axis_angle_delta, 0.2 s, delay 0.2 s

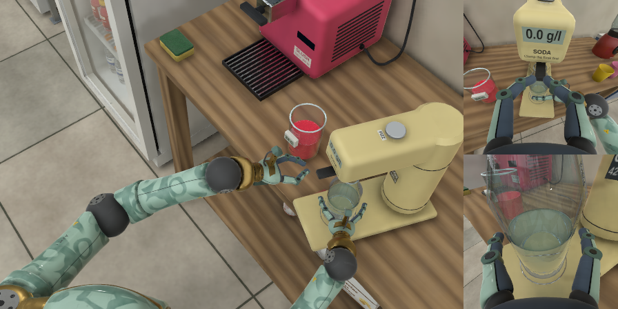R 452 -396 90, 97 -4 -23, -4 -100 0, 83, tips 0 -50 96, 0 49 97. L 416 -292 271, 40 -86 -31, -91 -42 1, 7, tips 0 8 97, 0 -10 97. Camera -178 -239 1179, 55 8 -83, 14 -99 -1

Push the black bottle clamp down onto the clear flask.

right position: 1.1 0.0 -0.3
left position: 0.2 -0.4 -0.1; gripper: 0.0; thumb: 0.0 -0.5 0.0; index: 0.0 0.8 0.0
